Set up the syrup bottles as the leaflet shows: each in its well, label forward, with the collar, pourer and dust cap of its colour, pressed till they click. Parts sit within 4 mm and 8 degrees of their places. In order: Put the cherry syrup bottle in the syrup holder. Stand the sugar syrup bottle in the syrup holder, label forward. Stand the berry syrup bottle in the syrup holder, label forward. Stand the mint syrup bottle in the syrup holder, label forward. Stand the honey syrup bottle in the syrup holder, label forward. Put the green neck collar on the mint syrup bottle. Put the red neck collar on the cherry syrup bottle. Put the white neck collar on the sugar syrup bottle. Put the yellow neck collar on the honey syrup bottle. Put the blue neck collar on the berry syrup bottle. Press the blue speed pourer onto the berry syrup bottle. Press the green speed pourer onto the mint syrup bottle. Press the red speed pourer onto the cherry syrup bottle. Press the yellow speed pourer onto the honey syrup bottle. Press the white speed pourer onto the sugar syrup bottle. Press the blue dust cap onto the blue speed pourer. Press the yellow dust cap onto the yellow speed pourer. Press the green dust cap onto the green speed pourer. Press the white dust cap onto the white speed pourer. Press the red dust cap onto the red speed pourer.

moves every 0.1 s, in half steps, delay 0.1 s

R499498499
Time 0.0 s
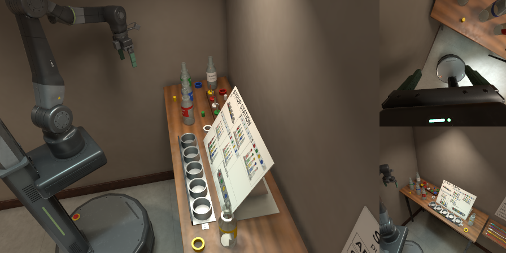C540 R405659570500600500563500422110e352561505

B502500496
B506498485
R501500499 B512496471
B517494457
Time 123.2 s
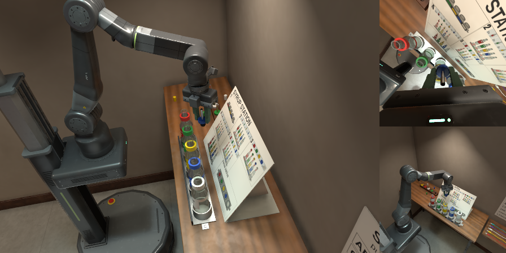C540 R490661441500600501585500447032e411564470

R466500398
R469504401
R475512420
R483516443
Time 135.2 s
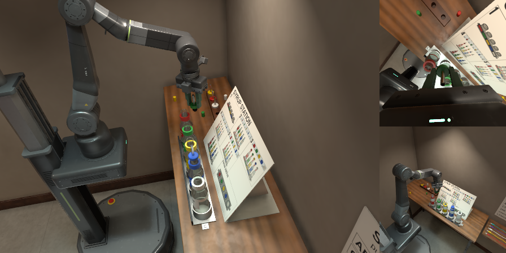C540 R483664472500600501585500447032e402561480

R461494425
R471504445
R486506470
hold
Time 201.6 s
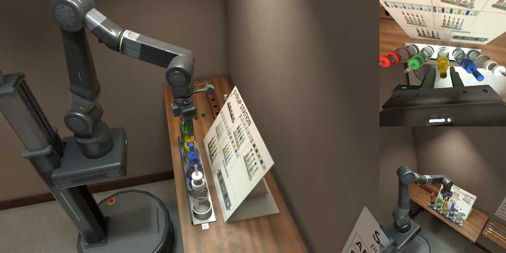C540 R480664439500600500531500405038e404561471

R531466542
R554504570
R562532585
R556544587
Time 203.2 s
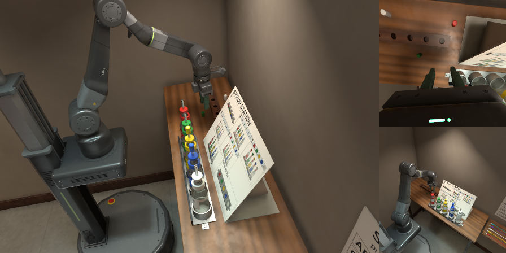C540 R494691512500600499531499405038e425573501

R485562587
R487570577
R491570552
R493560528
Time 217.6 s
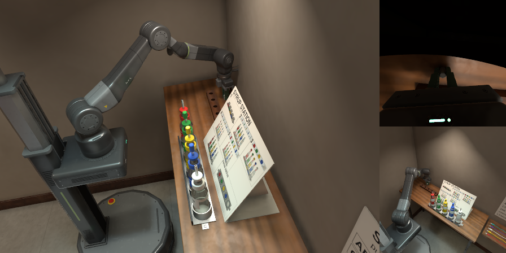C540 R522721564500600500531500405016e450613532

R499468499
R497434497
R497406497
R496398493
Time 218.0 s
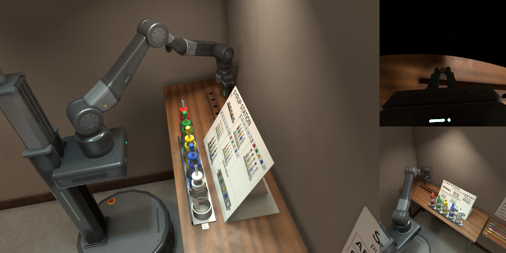C540 R522707563501600500531500405016e447607530

R497394481
R493396469
R488406449
R483418431
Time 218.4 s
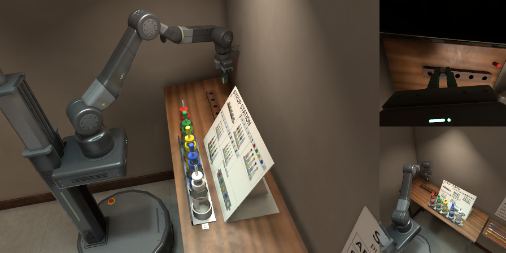C540 R520686555501600500531500405016e441595523

R482434416
R480450407
R477464399
R476470397
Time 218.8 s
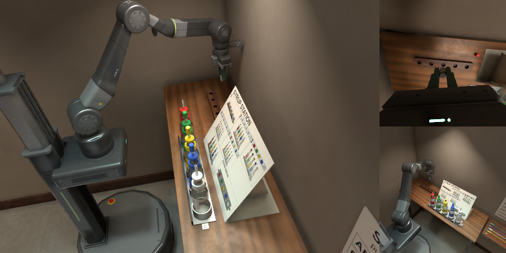C540 R517677538501600500531500405016e435583511

R476472397
R477474396
R476476394
R476476394
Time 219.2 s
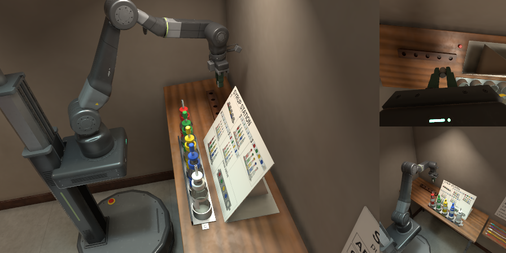C540 R512672516500600501531500405016e429575499

R476474397
R476474397
R476474397
R477476396
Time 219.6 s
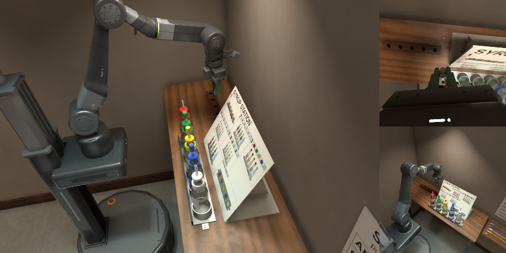C540 R507667494500600501531500405016e423569489

R477476396
R476474397
R476474397
R475474396
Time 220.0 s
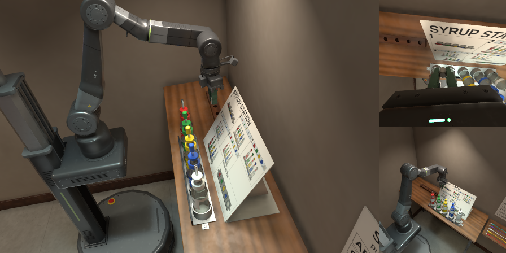C540 R503662472500600501531501405016e418566480

R476476397
R476476397
R476476397
R476474397
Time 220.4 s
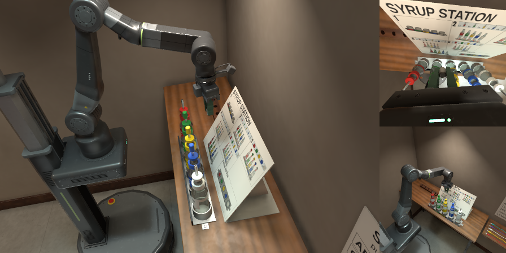C540 R497656447500600501531501405016e414565473

R474474398
R474474398
R476474397
R476476397
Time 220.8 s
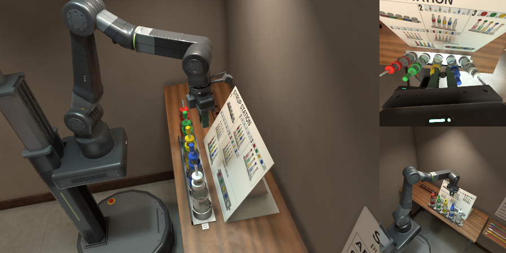C540 R492651424500600501531501405016e413565466

R477478399
R476482400
R474494398
R477510404
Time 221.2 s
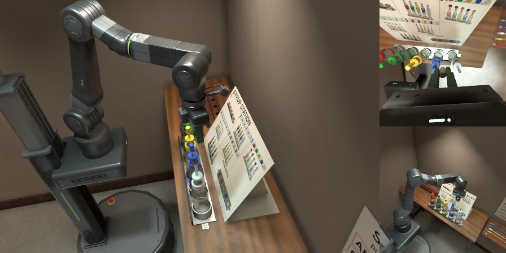C540 R487649402500600501531501405016e415567457

R483530431
R489540461
R495530486
hold
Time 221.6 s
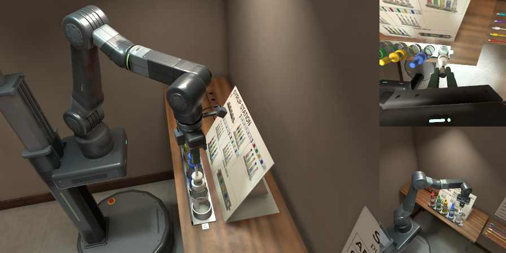C540 R486655394500600501531501405016e418569451

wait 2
R497498503
hold
R497498506
hold
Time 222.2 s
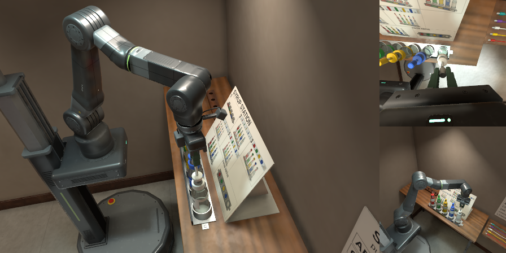C540 R486655395500600500531500405016e418569451

R497498506
hold
hold
R499504501
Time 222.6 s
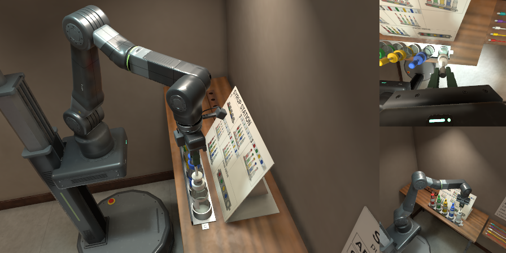C540 R486655395500600500531500405016e417569452

R499510501
R497516503
R497520503
R499524501
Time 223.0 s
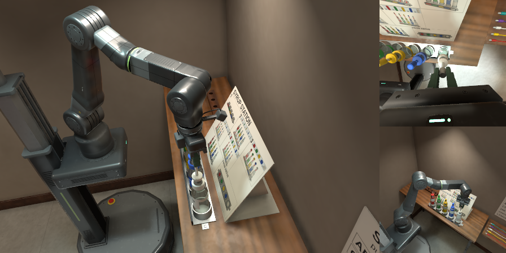C540 R486658395500600500531500405016e418570451

R499526501
R499524501
R497518503
R497516503
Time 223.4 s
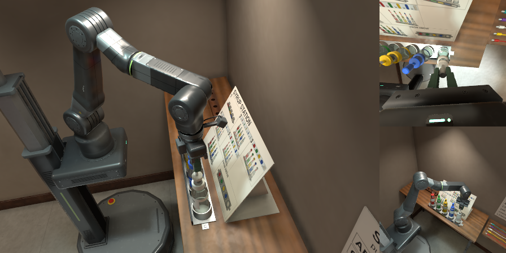C540 R486664395500600501531501405016e420571450

R497514503
R498514504
hold
R498506504
R498500504
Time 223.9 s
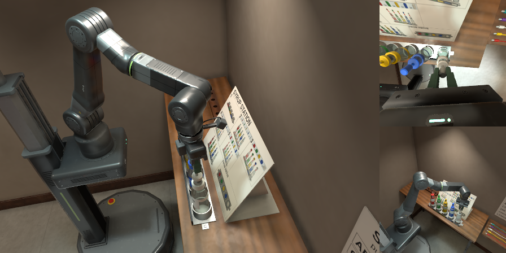C540 R486664395500600500531500405016e420571450

R499492501
R499488501
R497488503
hold
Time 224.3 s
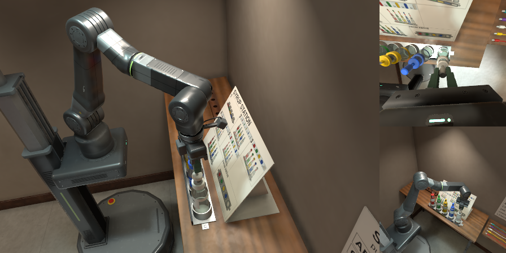C540 R486663395500600500531500405016e419571451

hold
hold
R499502501
R499508501500500500519
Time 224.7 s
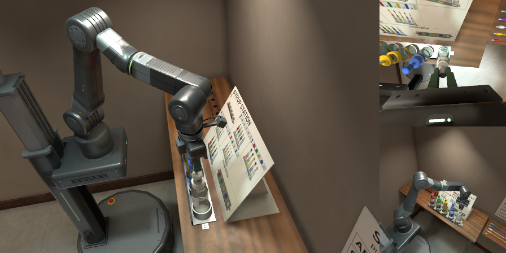C540 R486663395500600500531500405016e419570451

hold
R497500503
hold
hold
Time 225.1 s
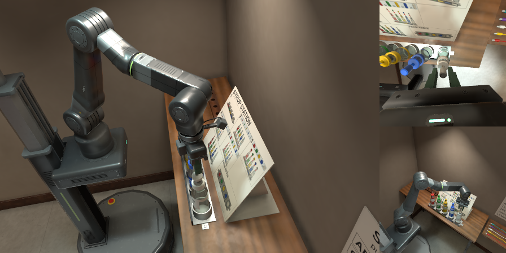C540 R486664395500600500531500405035e420571450

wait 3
R497468503500500500503
R495436510500504500500
R484422533500510497500
R474430560500514497500
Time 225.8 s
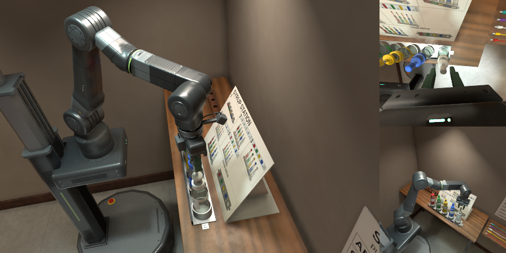C540 R485656396500600500529500404038e415568454

R461450582500518497500
R455474596501522499500
R455492601501524499500
R460502605500526497500
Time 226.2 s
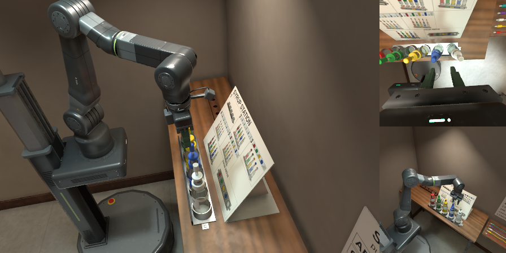C540 R476647417503600500512500401038e401561465

R472506608500528497500
R486506608502530496500
R506508606502530496500
R523508604502532496500
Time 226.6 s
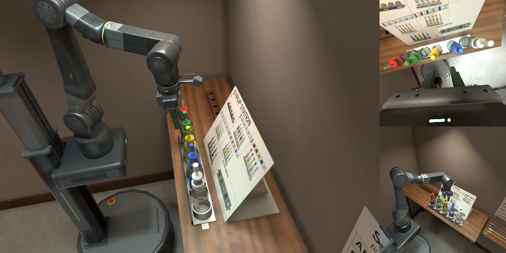C540 R473648437505600499493499400038e390558473

R543508599500532497500
R557506594500534497500
R570508588502534496500
R576508582502534496500
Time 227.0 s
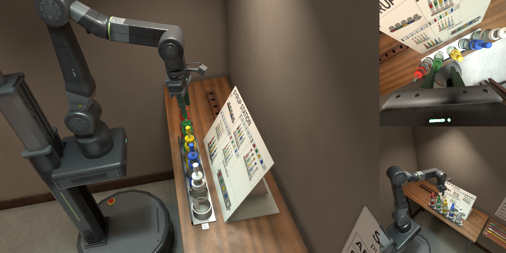C540 R484650460507600497466499406038e395559477

R579506577500536494500
R579506577499536496500
R577506578499534496500
R577508578499534496500
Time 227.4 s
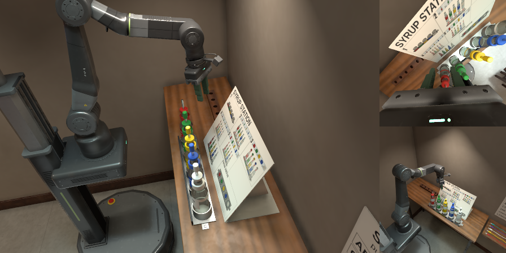C540 R499652474508599494445499416038e409563482

R575508578499534496500
R573512577499534496500
R571524574497534494500
R567542569497532497500
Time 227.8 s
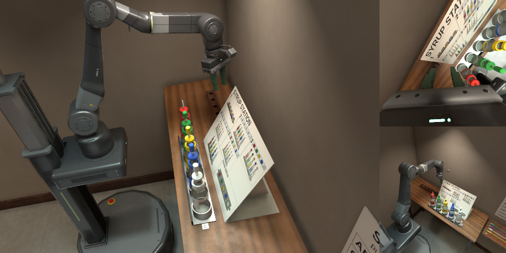C540 R517655493509599489424500435038e424570491

R556564557497532497500
R543582544497530497500
R526596528497528497500
R512604513497526497500
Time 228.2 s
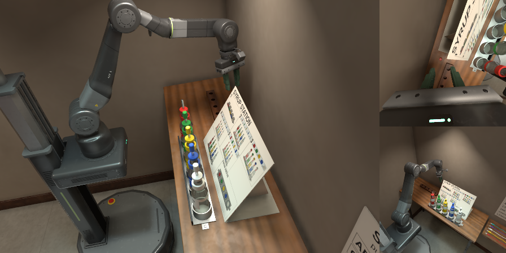C540 R527672503507599484411499454038e438581499

R503606503497526497500
R499608499499524499500
R499608499499520499500
R497604497499518499500
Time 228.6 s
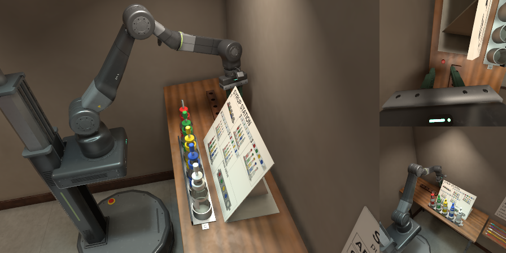C540 R528696504505598481404499470038e447590503

R497588497499514499500
R496568498500508497500
R497536500
R499510499
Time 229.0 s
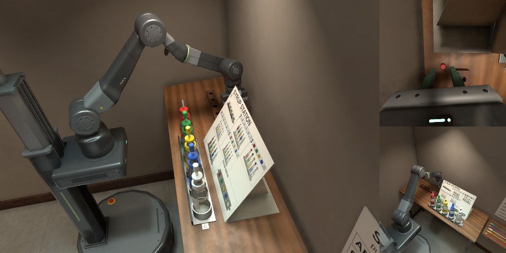C540 R528711504505598481403500477038e452597505

R499498499500500500500
hold
R499502499
R499520499
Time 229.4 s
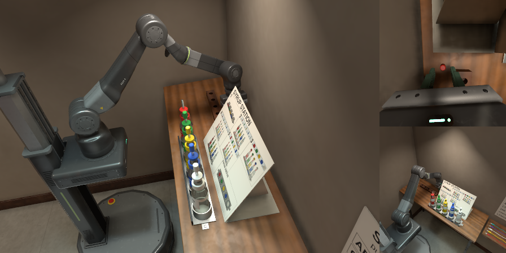C540 R528711503504598481403500477038e453597505

R499540496
R499548496
R500538497
R497520500
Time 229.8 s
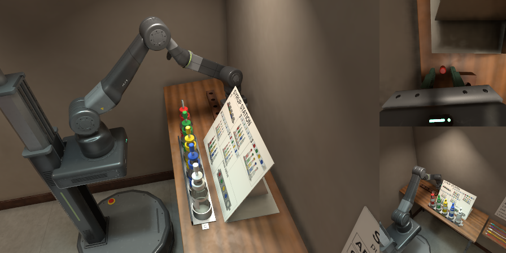C540 R528719503504598481403500477038e456602506

hold
R497498500
R499498499500500500462
hold
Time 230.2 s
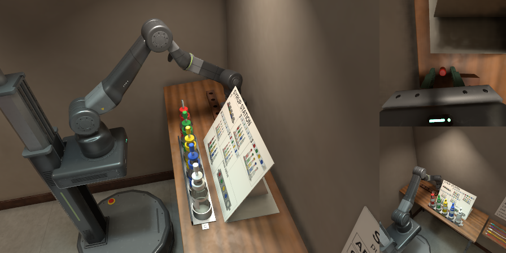C540 R528721503504598480403500477038e456602506

hold
hold
hold
hold
hold
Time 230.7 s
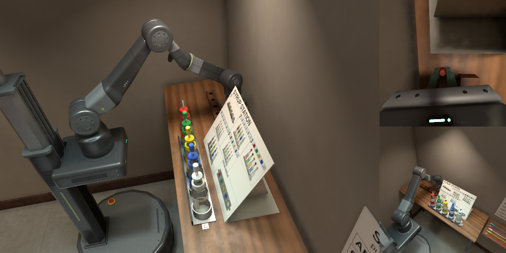C540 R528721503504598480403500477016e456602506

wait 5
R500498497
hold
R499500496
hold
hold
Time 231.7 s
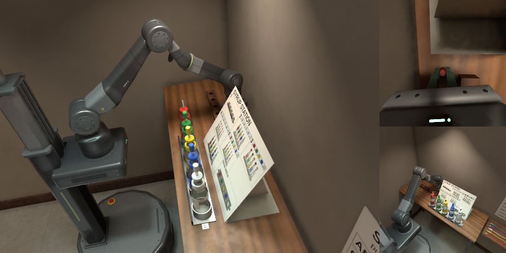C540 R528721502504598481403500477016e456602506

R491470502
R483440508500498500500
R463420515
R444418522500496500500
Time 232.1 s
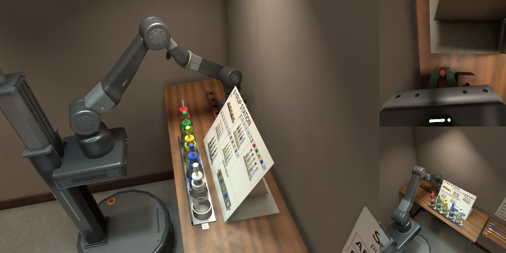C540 R524711504505598481403500476016e450595506

R431418525500494500500
R425422522500494500500
R425424510500494500500
R425422493500494503500
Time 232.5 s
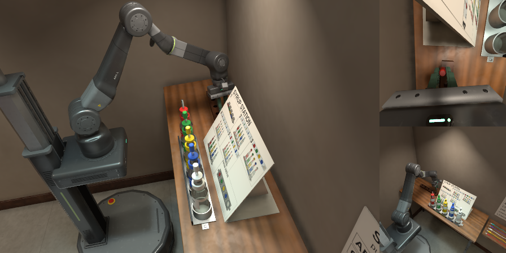C540 R511696509506598481404501472016e434580504

R429420476500492503500
R432422465500492500500
R435424453500494500500
R437424446499494501500
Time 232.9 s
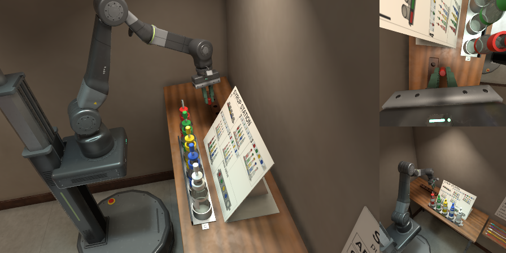C540 R496679503507598481406501467016e416567496

R440426444500494503500
R440428444500494500500
R440430441500494500500
R440434441
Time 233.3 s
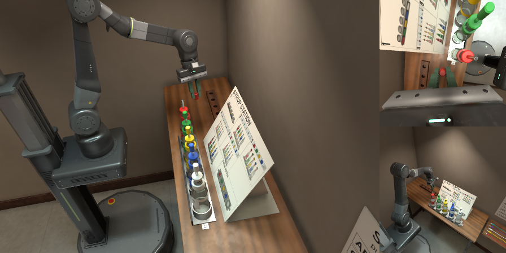C540 R482662490508598482408501462016e398560486

R447450448499498501500
R459470462499498501500
R477488478
hold
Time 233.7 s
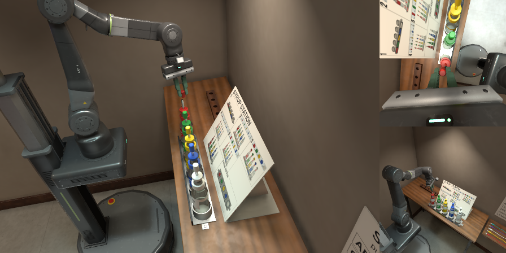C540 R473655481508598482408500461016e386557481

hold
hold
hold
hold
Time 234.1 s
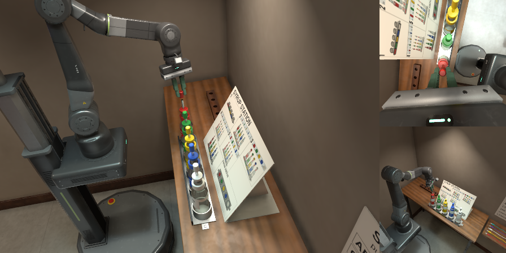C540 R473655481508598481408500461016e387557481

R500504500
R500512500
R499518499
R499520499
R499524499
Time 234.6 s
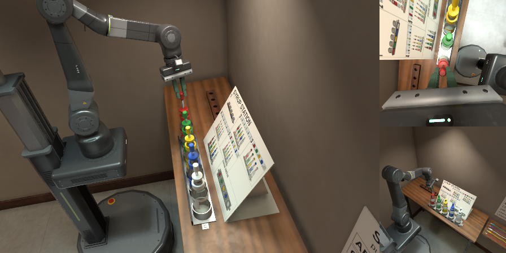C540 R473657481508598481408500461016e388558482

R500526500
R499524501
R499520501
R499518499
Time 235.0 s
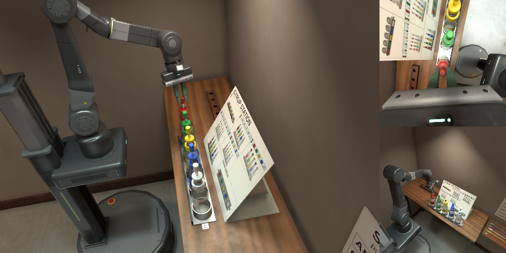C540 R474663481508598481408500461016e391558482

R499516499
hold
hold
R500508500
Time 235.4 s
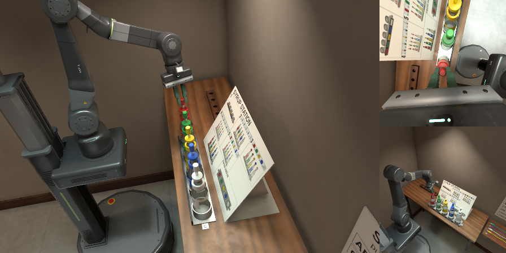C540 R473663481508598481408500461016e391558483

R500500500
R499494499
R499488499
hold
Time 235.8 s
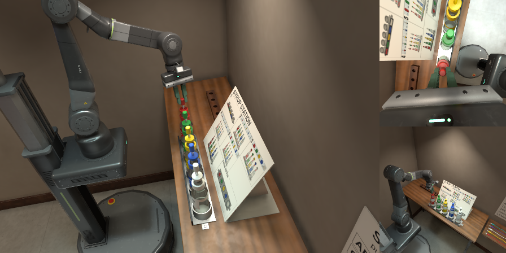C540 R474663481508598482408500461016e390558482

hold
hold
R500502500
R500508500500500500519
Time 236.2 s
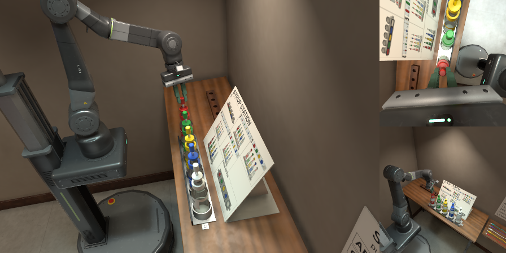C540 R474663481508598482408500461016e390558482

hold
R497502500
hold
hold
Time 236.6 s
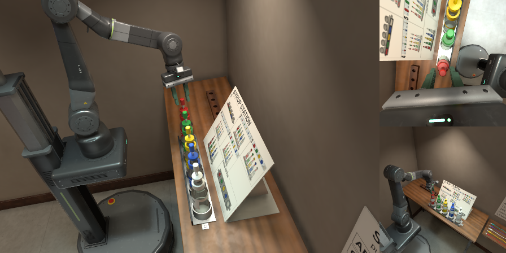C540 R473663481508598482408500461035e391558482

hold
R497470497500494500500
R495442491500482500500
R484434474503458500500
R473444456503436500500
